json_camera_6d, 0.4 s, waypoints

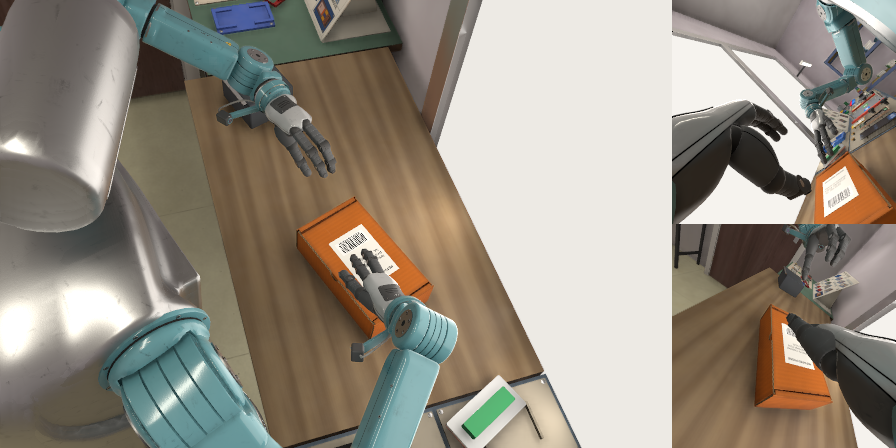R 54 151 1078, -17 48 86, -17 -87 46, 28, tips 55 104 74, 27 142 99, 4 153 102. L -36 -94 1102, 45 86 25, -41 -5 91, 70, tips 15 -4 124, 21 -89 125, 4 -89 125. Base. Camera 1883, 6 -53 -84
{"right": {"position": [0.054, 0.151, 1.078], "rotation": [-0.972, 0.068, -0.227, -0.168, -0.874, 0.457], "gripper": 0.028, "thumb": [0.055, 0.104, 0.074], "index": [0.027, 0.142, 0.099], "middle": [0.004, 0.153, 0.102]}, "left": {"position": [-0.036, -0.094, 1.102], "rotation": [-0.795, 0.512, -0.324, -0.407, -0.055, 0.912], "gripper": 0.070, "thumb": [0.015, -0.004, 0.124], "index": [0.021, -0.089, 0.125], "middle": [0.004, -0.089, 0.125]}, "base": [0.000, 0.000, 0.000]}

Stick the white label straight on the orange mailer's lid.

{"right": {"position": [0.081, 0.218, 1.023], "rotation": [-0.975, -0.018, -0.223, -0.076, -0.912, 0.404], "gripper": 0.028, "thumb": [0.055, 0.104, 0.074], "index": [0.026, 0.142, 0.099], "middle": [0.005, 0.153, 0.102]}, "left": {"position": [-0.036, -0.094, 1.102], "rotation": [-0.795, 0.512, -0.324, -0.407, -0.055, 0.912], "gripper": 0.070, "thumb": [0.015, -0.004, 0.124], "index": [0.021, -0.090, 0.125], "middle": [0.004, -0.089, 0.125]}, "base": [0.000, 0.000, 0.000]}
